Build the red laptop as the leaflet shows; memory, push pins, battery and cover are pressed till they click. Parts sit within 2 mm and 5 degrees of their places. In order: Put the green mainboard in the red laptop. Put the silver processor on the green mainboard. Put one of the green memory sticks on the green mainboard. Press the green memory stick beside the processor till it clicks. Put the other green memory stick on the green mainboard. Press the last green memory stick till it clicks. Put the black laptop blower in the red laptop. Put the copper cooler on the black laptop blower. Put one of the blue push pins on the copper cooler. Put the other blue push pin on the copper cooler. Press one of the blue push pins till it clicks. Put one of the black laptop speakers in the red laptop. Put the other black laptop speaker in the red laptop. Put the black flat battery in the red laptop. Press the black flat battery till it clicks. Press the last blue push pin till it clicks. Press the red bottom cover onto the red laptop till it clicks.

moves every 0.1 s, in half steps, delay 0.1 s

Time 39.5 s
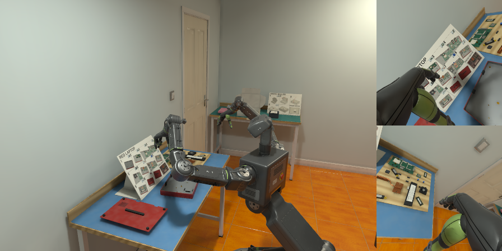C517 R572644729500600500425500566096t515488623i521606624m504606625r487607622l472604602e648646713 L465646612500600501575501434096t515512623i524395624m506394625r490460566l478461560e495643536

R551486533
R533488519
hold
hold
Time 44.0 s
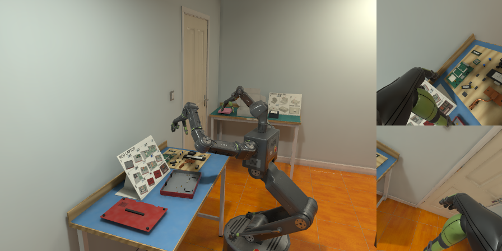C517 R590641833500600500418500557096t515488623i521606624m504606625r487607622l472604602e663647818 L484649699500600501583500445096t515512623i524395624m506394625r490460566l478461560e524644627

L447538563500488500500
L440542570500486500500
L438546570500486502500
L439552568500486502500e488506571
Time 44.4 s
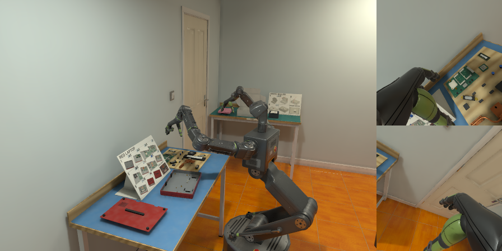C517 R590641833500600500418500557096t515488623i521606624m504606625r487607622l472604602e663647818 L473657711500600500588500452096t515512623i524395624m506394625r490459566l478461560e521645637

L443560565500488502500
L448568560500488502500
L451578554500490500500
L458586545500490500500
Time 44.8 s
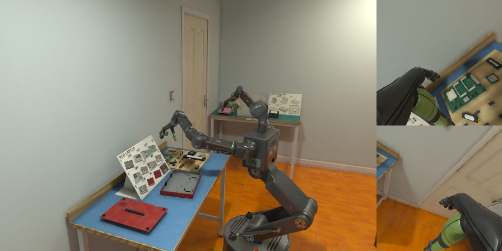C517 R590641833500600500418500557096t515488623i521606624m504606625r487607622l472604602e663647818 L459673727501600499592499460096t515512623i524395624m506394625r490459566l478461560e519649655

L465592538502492502500
L474592528502494502500
L483586519500496502500e497536523
L490570512500496502500e500526512
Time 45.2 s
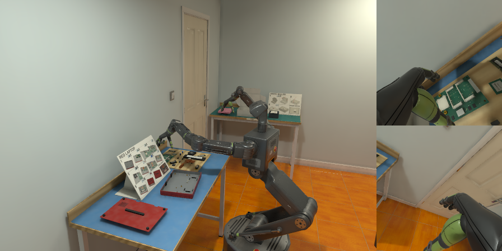C517 R590641833500600500418500557096t515488623i521606624m504606625r487607622l472604602e663647818 L453691733501600500593499464096t515512623i524395624m506394625r490459566l478461560e518656662

L493552507
L496526501
hold
L502498498
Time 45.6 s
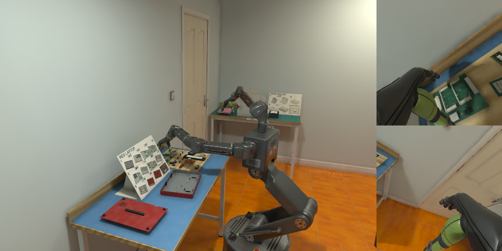C517 R590641833500600500418500557096t515488623i521606624m504606625r487607622l472604602e663647818 L452700735500600500594500465096t515512623i524395624m506394625r490459566l478461560e518661664

hold
L501502496
L499518492
L497538490
L497544490
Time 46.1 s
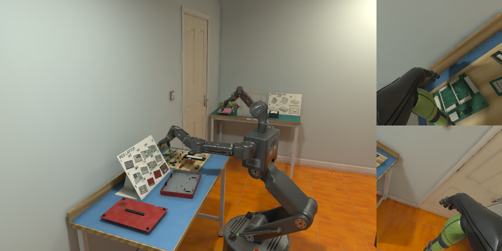C517 R590641833500600500418500557096t515488623i521606624m504606625r487607622l472604602e663647818 L452703734500600500594500466096t515512623i524395624m506394625r490459566l478461560e518663662

L499538492
L501530496
R502498498 L502526498
L502514498
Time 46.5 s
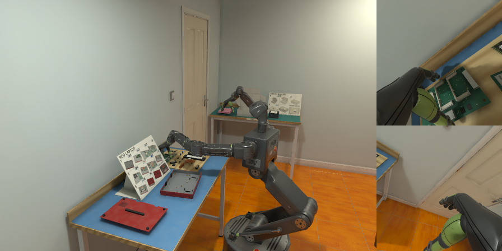C517 R590641833500600500418500557096t515488623i521606624m504606625r487607622l472604602e663647818 L451711733500600500594500465096t515512623i524395624m506394625r490459566l478461560e518666661

hold
hold
Lt500495501i500507501m500505500
Li500508501
Li500507501m500505500
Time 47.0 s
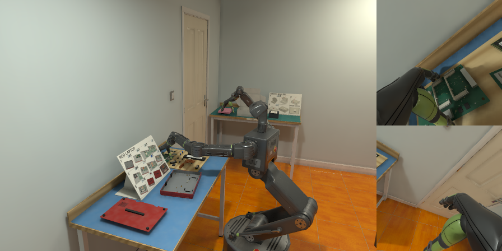C517 R590642833500600500418500557096t515488623i521606624m504606625r487607622l472604602e663647818 L451713733500600500594500465096t515511623i524396625m506395625r490459566l478461560e518667661

Li500499500m500505500
Lm500505500
Lm500501500
Lt500489502i499506501m500503500r500500499l501500499
Lt500481503i499510501m500507500r500500497l501500497
Lt500475503i499513502m500512501
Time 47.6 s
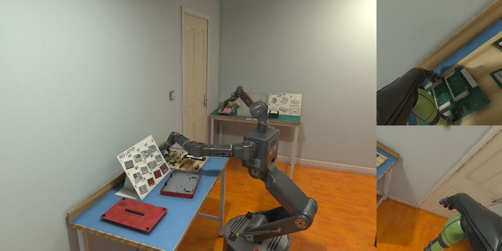C517 R590642833500600500418500557096t515488623i521606624m504606625r487607622l472604602e663647818 L451713733500600500594500465093t515508624i524400625m506400625r490460566l479461560e518667661

Lr500500497
Lt500476502i500512502m500512500r500500497l501500497
hold
Lr500500497
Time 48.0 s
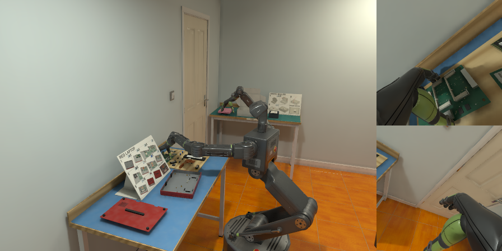C517 R590642833500600500418500557096t515488623i521606624m504606625r487607622l472604602e663647818 L451713733500600500594500465092t515507624i524401625m506400625r490460563l479461557e518667661

L502496498m500512500r500500497l500500498
L502488498
L500478498r500499497l500499498
L500466498
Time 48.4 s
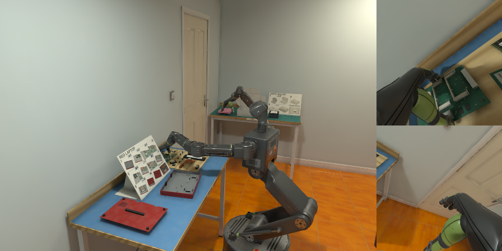C517 R590642833500600500418500557096t515488623i521606624m504606625r487607622l472604602e663647818 L451711733500600500594500465092t515507624i524401625m506400625r490460559l479460553e518666661

L502458498
L503442495t501476502r500499499l500499499
L505426491
L506408487e504454497
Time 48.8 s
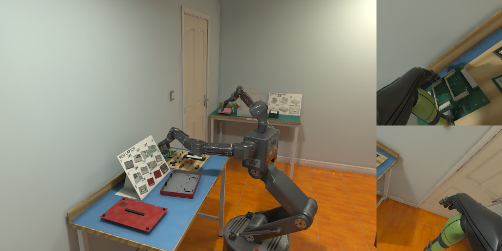C517 R590642833500600500418500557096t515488623i521606624m504606625r487607622l472604602e663647818 L452699732500600500594500465091t515507624i524401625m506400625r490459557l478459552e518661661

L509398482r499499499l500499499e504448497
L509392478e506448499
L511392476500500502500e506450499
L512392474500498502500e511452494
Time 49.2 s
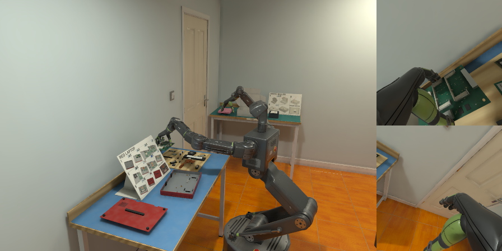C517 R590641833500600500418500557096t515488623i521606624m504606625r487607622l472604602e663647818 L453678728499600500594501466091t515507624i524401625m506400625r490458556l478458551e519650660

L513394468e511452494
L515396463500498502500e513452492
L518400459
L521402450500498502500
